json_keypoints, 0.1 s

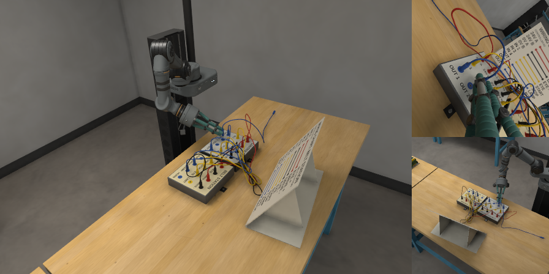R 490 -286 91, 80 37 -47, 43 20 88, 14. Base. Camera 1163 -1201 832, -53 64 -56, 79 61 -5
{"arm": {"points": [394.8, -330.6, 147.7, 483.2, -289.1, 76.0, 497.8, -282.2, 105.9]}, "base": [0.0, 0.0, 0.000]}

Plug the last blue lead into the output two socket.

{"arm": {"points": [394.7, -330.4, 148.1, 486.0, -287.5, 82.4, 494.6, -283.5, 100.1]}, "base": [0.0, 0.1, 0.000]}
